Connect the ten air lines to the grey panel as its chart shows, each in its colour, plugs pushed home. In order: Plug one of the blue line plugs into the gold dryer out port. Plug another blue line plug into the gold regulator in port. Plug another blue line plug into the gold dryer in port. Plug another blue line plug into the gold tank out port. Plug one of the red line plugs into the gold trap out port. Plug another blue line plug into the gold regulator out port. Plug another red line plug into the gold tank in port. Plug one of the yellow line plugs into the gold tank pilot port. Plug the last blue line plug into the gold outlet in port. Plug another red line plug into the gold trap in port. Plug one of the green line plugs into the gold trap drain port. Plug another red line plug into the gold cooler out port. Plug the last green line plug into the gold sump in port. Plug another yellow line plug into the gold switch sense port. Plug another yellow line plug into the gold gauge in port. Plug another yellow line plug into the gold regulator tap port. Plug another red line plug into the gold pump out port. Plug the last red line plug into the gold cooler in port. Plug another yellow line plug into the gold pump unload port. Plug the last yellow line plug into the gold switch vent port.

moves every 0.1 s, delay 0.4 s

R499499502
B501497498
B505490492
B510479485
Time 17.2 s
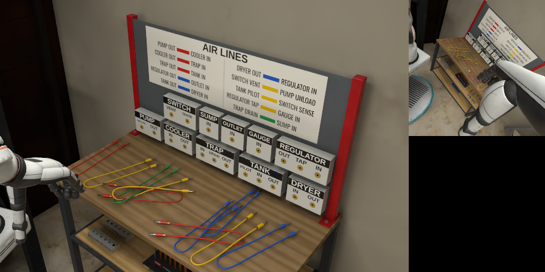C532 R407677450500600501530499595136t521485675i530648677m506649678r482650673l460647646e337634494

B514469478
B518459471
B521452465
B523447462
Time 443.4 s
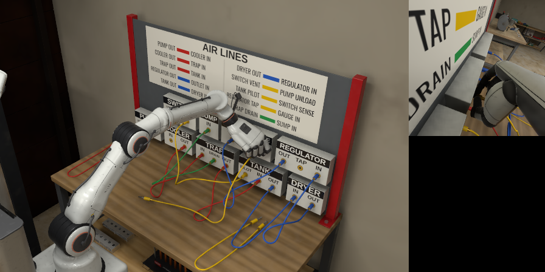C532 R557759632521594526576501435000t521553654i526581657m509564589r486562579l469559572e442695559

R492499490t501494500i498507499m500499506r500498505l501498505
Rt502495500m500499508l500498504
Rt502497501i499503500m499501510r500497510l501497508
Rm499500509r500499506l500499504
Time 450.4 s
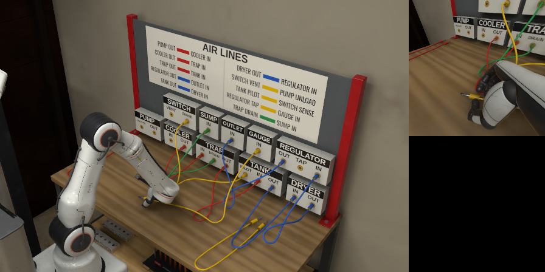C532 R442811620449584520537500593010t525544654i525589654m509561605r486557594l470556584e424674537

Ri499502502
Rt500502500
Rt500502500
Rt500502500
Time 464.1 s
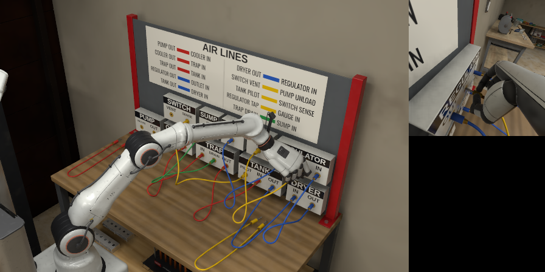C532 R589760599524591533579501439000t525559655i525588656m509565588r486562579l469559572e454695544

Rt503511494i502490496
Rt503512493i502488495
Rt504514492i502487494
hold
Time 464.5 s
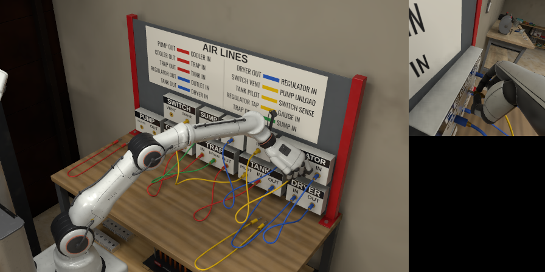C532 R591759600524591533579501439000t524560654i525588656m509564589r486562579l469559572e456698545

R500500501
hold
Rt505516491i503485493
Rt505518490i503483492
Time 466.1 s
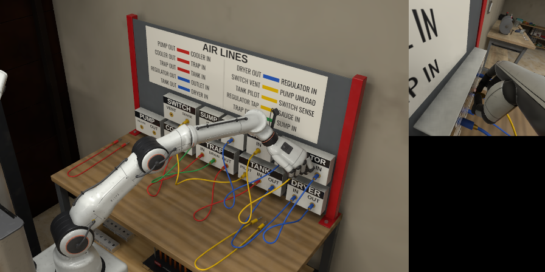C532 R593759603524591533579501438000t522560654i525588656m509564589r486562579l469559572e459702548

hold
R501500501t504513493i502487494
R500499500t501504498i501496498
Rt500499500i500501500
R500499500t500498500
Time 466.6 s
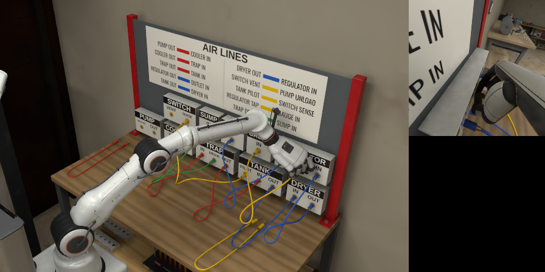C532 R594759604524591533579501438000t522560654i525588656m509564589r486562579l469559572e460705549

Rt500498500i500502500
Rt500497500i499503500
Rt501492501i499506501m500499503r500499502l500499502
Rt502487500i499507501m500499508r500497506l501498505
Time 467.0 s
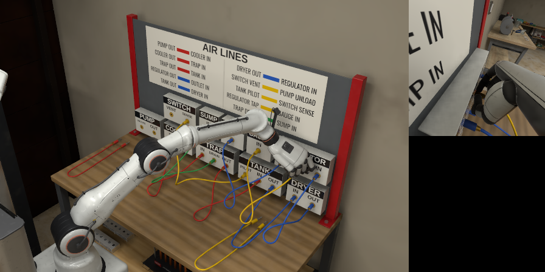C532 R594759604524591533579501439000t522559654i525589656m509564589r486562579l469559572e460704548

R499499497500501499500t502489500i499508501m500498510r500498504l500498504
R497500492502503498500t501492500i499507501m500500509r500498509l502497505
R495500489503504497500t501496501i500503501m500500507l502497505
R494499487503504497500i500497501m500500505r500499507
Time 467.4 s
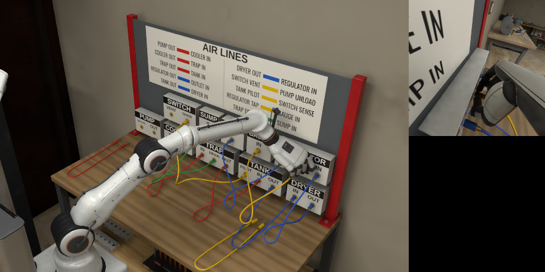C532 R594759604524591533579501439003t522553654i525592655m509563591r486561580l469559573e460704548

R493500487503504498500t501500500i501494500l500500502
R494500488i500494500m500500502r500500503l500500502
R495500491i500495500r500499502l500500502
R497500495l500500502
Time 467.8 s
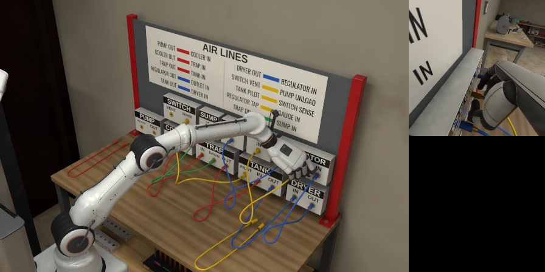C532 R594759601529589534576500435017t524542655i524599657m509562603r486558590l470555580e457700547

Rl500501502
Ri500499499
hold
hold
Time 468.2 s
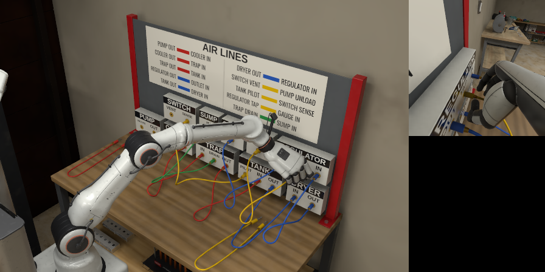C532 R592760597531588535574501433013t525543654i524592657m509562605r486557593l470554583e454695544

hold
R499498500
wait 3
R492492493t499494500i499505500
R483485487500501500500t499493500i499506500
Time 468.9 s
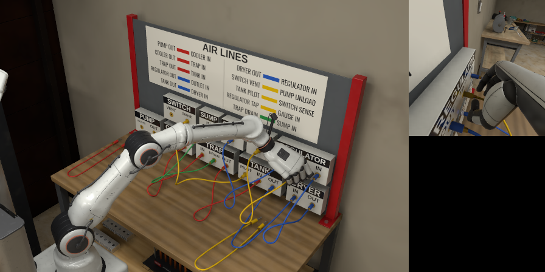C532 R592760597530588535574501433012t525543654i524591656m509562605r486557594l469555585e454695543

R470479483500502501500
R458482485500503502500
R451488492500502503500
R447496499499502504500
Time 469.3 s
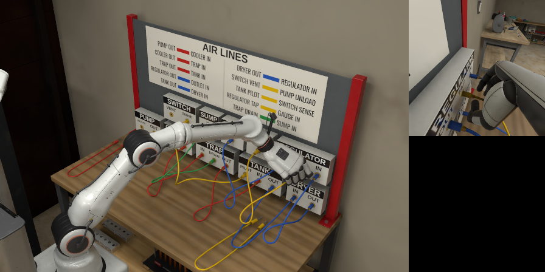C532 R590758595531588535574501433017t524540654i524594656m509562605r486557594l469555585e453693543

R446503505499501505500
R447506509499500505500
R448508510498500505500
R448509510498500505500
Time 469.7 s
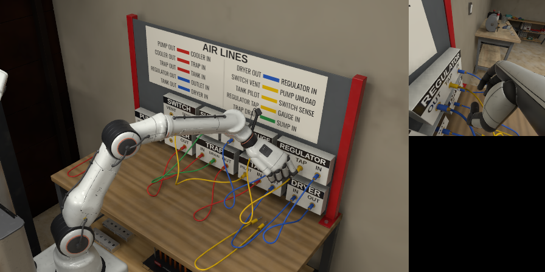C532 R572751590530589535572503430022t523536654i524597656m509562605r486557594l469555585e439681537

R447510511499499504500
R449510511499499504500
R459509510
R471507507
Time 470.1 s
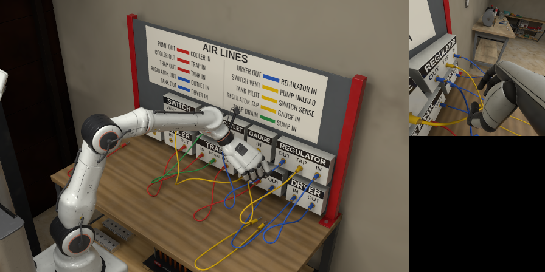C532 R552754593527591533571505430022t523536654i524597656m509562605r486557594l469555585e425673533

R484504504
hold
hold
hold
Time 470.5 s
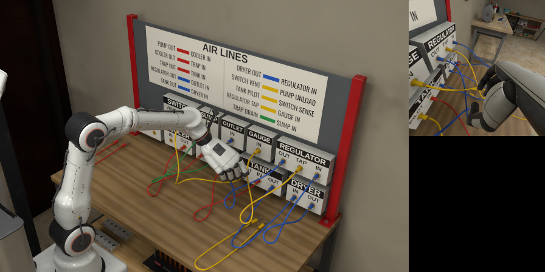C532 R529759598523592532571506430022t523536654i524597656m509562605r486557594l469555585e415670530

hold
hold
B500503500
B500511500
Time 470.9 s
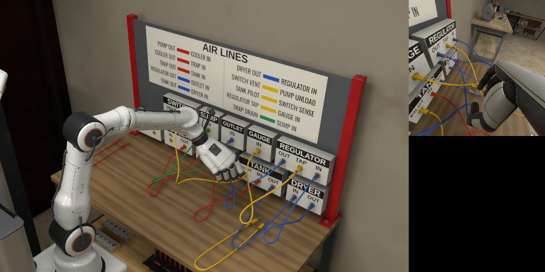C532 R527759599522592532571507430022t523536654i524597656m509562605r486557594l469555585e414669529

B500523500
B500534500
B500544500
B500553500
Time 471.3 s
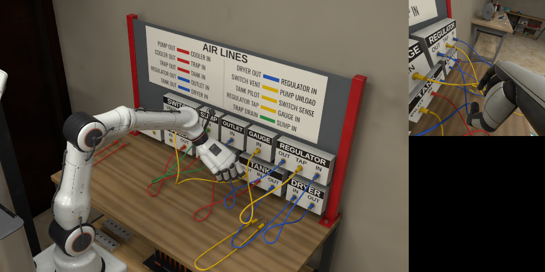C532 R527759599522592532571507430022t523536654i524597656m509562605r486557594l469555585e414669530

B500560500
B500563500
B500564500
B500564500
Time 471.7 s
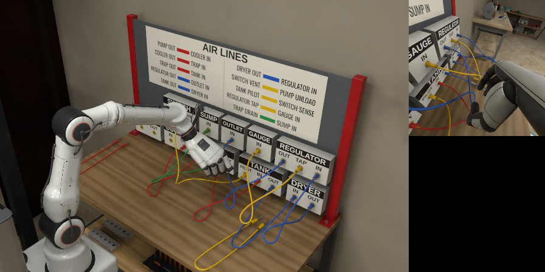C532 R516759607522592532571508430022t523536654i524597656m509562605r486557594l469555585e403669538

B500561500
B500557500
B500550500
B500540500
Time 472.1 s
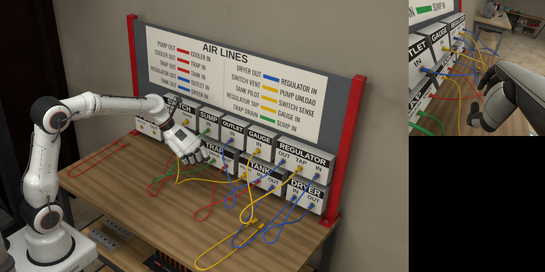C532 R495759624522592532571507430022t523536654i524597656m509562605r486557594l469555585e382669555

B500530500
B500518500
hold
hold
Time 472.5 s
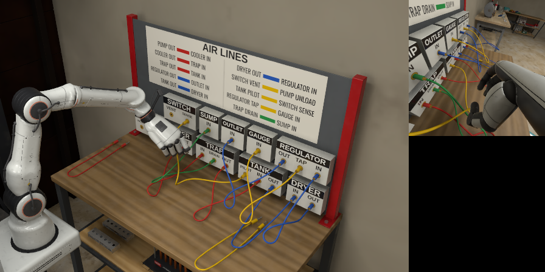C532 R473759641522592532571507430022t523536654i524597656m509562605r486557594l469555585e362669570

hold
hold
R498500501
R492502507500499500500
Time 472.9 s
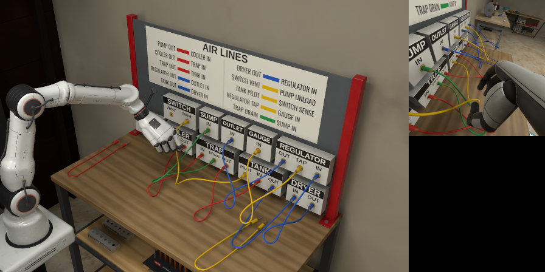C532 R468759645522592532571507430022t523536654i524597656m509562605r486557594l469555585e355669576

R484506515
R474509526500498500500
R466513534499497500500
R463514537499497500500
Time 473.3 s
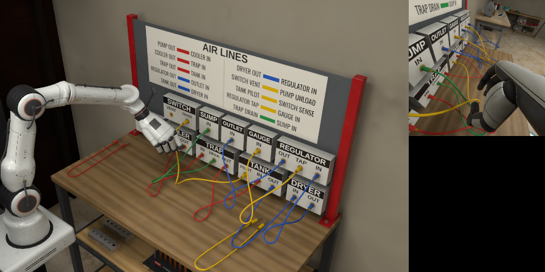C532 R468759645522592532571507430022t523536654i524597656m509562605r486557594l469555585e355669575

R463514537500497500500
R463514537500496500500
R463515537500496500500
R464514537501496500500
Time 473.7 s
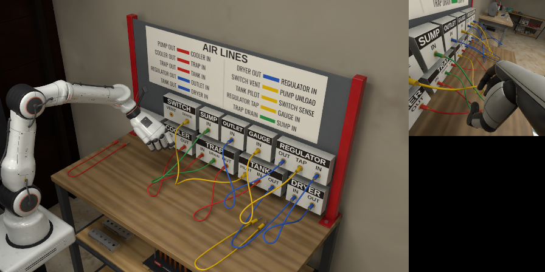C532 R456764657521593531574506432022t523536654i524597656m509562605r486557594l469555585e354670578

R464514537501496500500
R464514536501495499500
R464515536501496499500
R463515537501496499500
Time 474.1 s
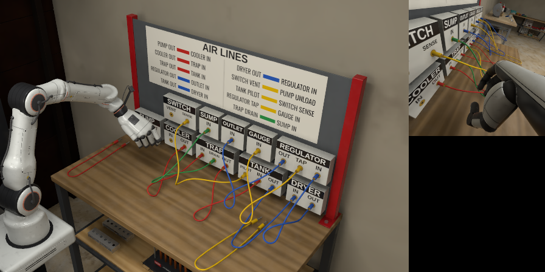C532 R440771674521593532577505436022t523536654i524597656m509562605r486557594l469555585e353672585

R464515537502496498500
R464515536502497498500
R464515535502497498500
R464516535503497498500
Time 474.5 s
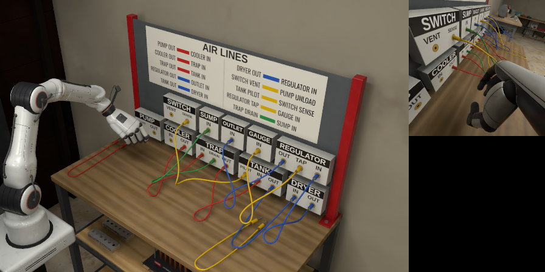C532 R424778690521592533580503440022t523536654i524597656m509562605r486557594l469555585e351675595

R464517535504498498500
R465517534504498498500
R464518534505499497500
R466521533505499497500
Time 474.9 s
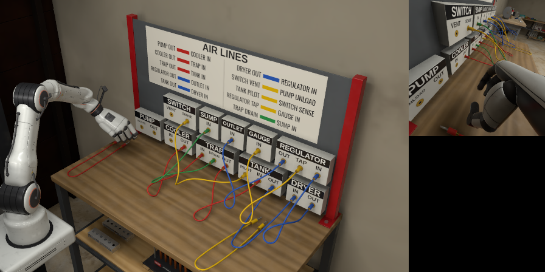C532 R408785706524590536583501444022t523536654i524597656m509562605r486557594l469555585e347680606

R468523531505500497500
R477522523504500498500
R486519513503500499500
R494511505502500500500
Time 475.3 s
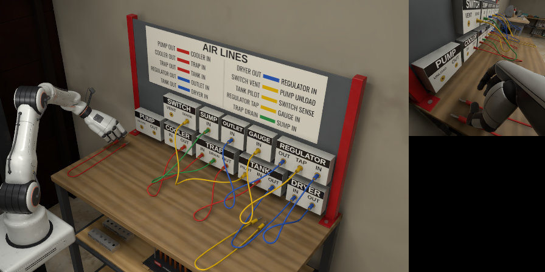C532 R392793722527587541583500444022t523536654i524597656m509562605r486557594l469555585e341689618

hold
hold
hold
hold
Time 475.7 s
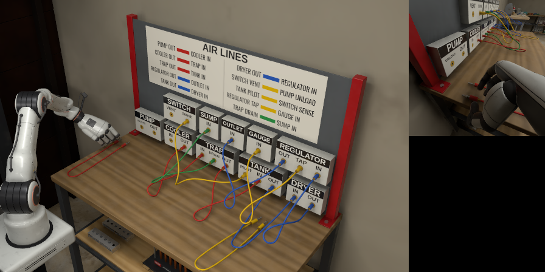C532 R383802731531584544583499444022t523536654i524597656m509562605r486557594l469555585e336699628

hold
R501499498
R502499498
hold
hold
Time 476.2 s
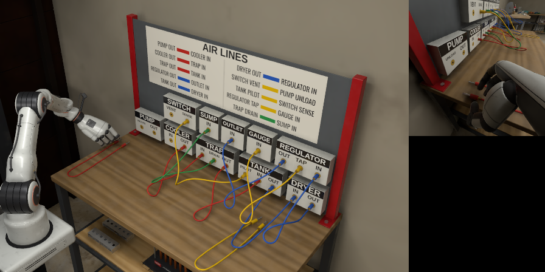C532 R383802732530584545583500444022t523536654i524597656m509562605r486557594l469555585e336700628

hold
R506504499500502500500t501507500i501495500
R511510499500503500500
R510514499500503500500i501495500
R505512499501503499500t500500499i500499499
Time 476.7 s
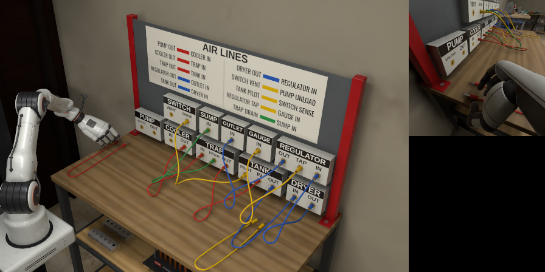C532 R383802732530584545583500444022t523536654i524597656m509562605r486557594l469555585e336699628

R502511499t500505498i501494497m500500497r500501497l501501497
R500511499t500500501i500498500m499500500r500501500l501500500
R498509500t500502499i500495499m500500499r500500499l501500499
R497507501t501508497i501490497m500500497r500500497l500500498
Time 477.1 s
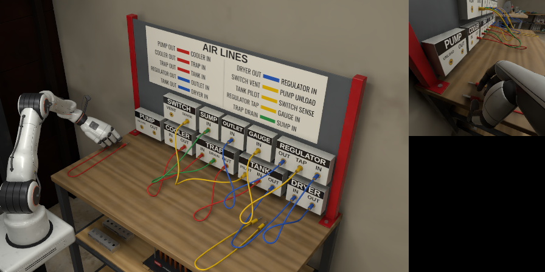C532 R387806731531585543581500441014t524542654i525593656m509562605r486557594l469555585e337703630

R498503501t500499501i500501501m500500501r500500501l500500501
hold
Rt499494503i499507503
Rt499495502
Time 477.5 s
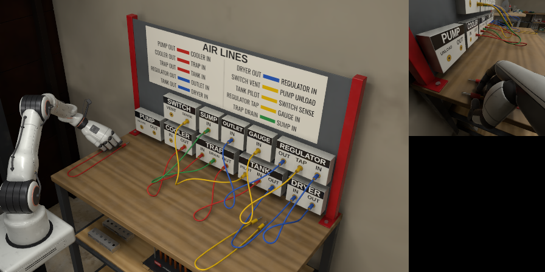C532 R387812732533584543580500440010t524544654i525589655m509562604r486557593l470556584e337706632

Rt499496501
Rt499496501
Rt499501501i499500501
Rt500505500i500496500
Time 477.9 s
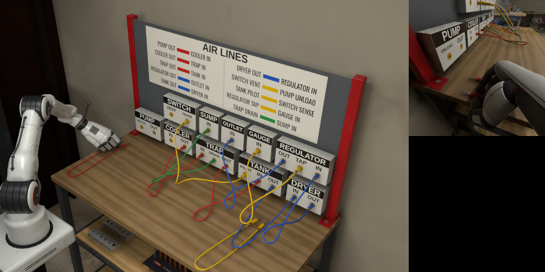C532 R386812732533584543580500440009t525545654i525589656m509562605r486557594l470556585e337706633

Ri500495500
Rt500504500
Rt499503500i500495500
Ri500495500
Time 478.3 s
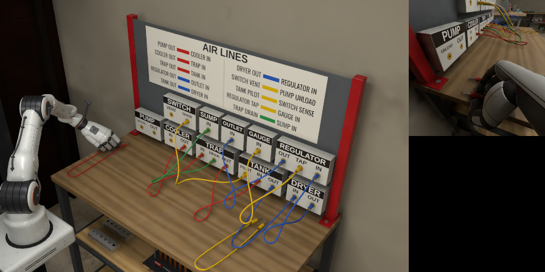C532 R386812732533584543580500440012t525543654i525590656m509562605r486557594l470556585e337706633

Rt499502500
Rt499503500i500495500
Rt499504500i500499500
Rt500502498i501497498r500500499l500500499
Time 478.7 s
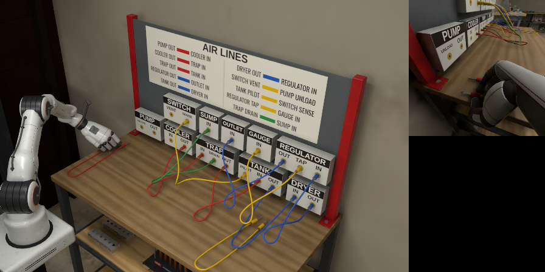C532 R386812732533584543580500440004t525548655i525585657m509561605r486557594l470556585e337706633

Rt501507496i502492495m500500496r500500496l500500497
Rt501512494i502486493l501500496
Rm500500495r500500496l501501496
Ri502489495m500500495r500500496l501501496
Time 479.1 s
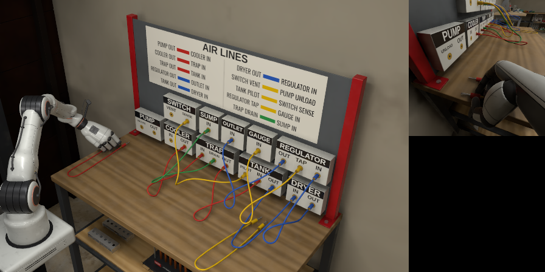C532 R386812732533584543580500440001t525550655i526582657m509561605r486557594l470556585e337706633

Rt501513494i502489494r500500496
Rm500500496r500501496l501501497
Rt501515494i503487494m500500496r500501496l500501497
Rm500500496r499501496l500501497
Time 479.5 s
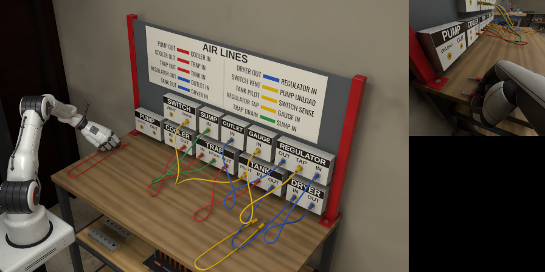C532 R386813732533584543580500440000t525550654i526580655m509561601r486557590l470556581e337707633

R500493499i502487494m500500496r499501496l500501497
R500483499
R500476499t501512494i501489494m500501497r500502498l500501498
R500475499t500507497i501494497r500502498l500501498
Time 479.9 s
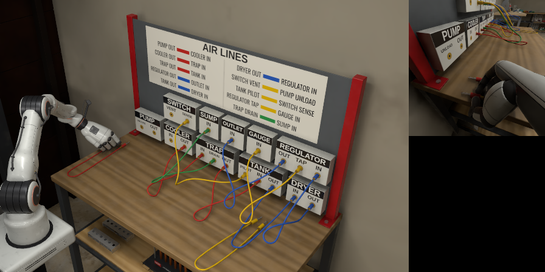C532 R386812732533584543580500440000t525551654i526579656m509562595r486558585l470557576e337707633

R501483499t500506497m500502498
Rr499502499
Rt501507497
Rt501507497i501494497
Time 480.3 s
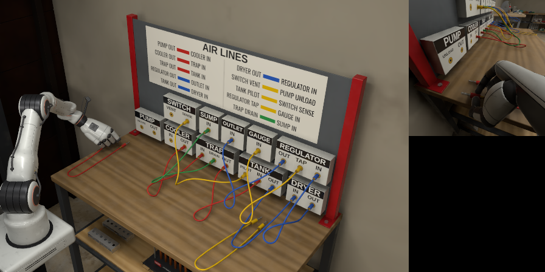C532 R386808732533584543580500440000t525551654i526580656m509562591r486559581l469558574e337704631

R500498499
R500493498501500500500
R500485498502500500500
R501473497503500500500
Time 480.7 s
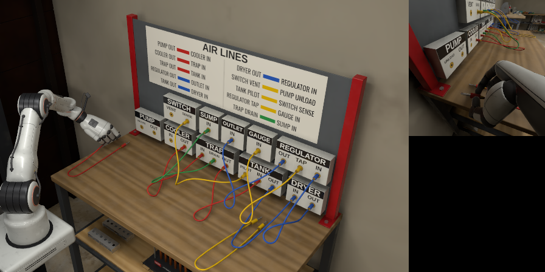C532 R387803732533584543580500440000t525551654i526580657m509564589r485561579l469559572e337702630

R501464496504500501500
R501456495505500501500
R501453495505500500500
R501450494505499500500
